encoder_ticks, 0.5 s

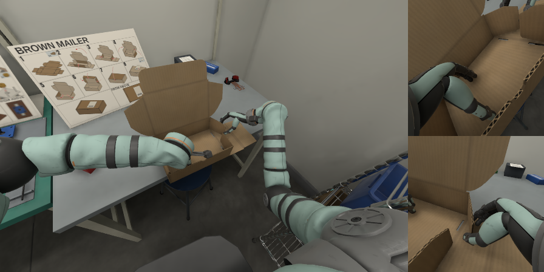R joints 29 19 29 100 95 -116 43, 520 -294 837, -8 63 -78, 99 12 0, 28, tips 13 19 104, 18 61 106, 3 59 105. L joints 93 20 -86 100 69 -87 131, 454 -118 819, -7 -16 -98, -99 14 5, 78, tips 13 6 104, 18 -84 105, 3 -84 105. Torso joints 184. Base. Head -22 40. Camera 174 -34 1296, 57 -29 -77, -37 -93 7
2380,2266,2375,3190,3124,728,2535,28,13,19,104,18,61,106,3,59,105,3109,2280,1064,3187,2835,1057,3533,78,13,6,104,18,-84,105,3,-84,105,184,0,0,2048,1797,2502

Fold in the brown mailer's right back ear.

2272,2175,2227,3378,2877,984,2392,27,12,19,104,18,59,106,3,59,105,3103,2279,1065,3174,2840,1071,3516,80,13,5,104,18,-83,105,2,-90,105,183,0,0,2048,1797,2502
